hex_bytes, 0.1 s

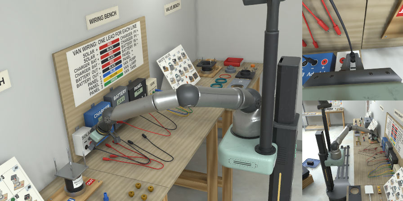R -346 855 1497, -51 82 25, -45 0 -89, 14. Base. Camera 951, -3 39 92, 100 8 0

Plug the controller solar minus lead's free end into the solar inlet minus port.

7CC801824800800800FEE800800800
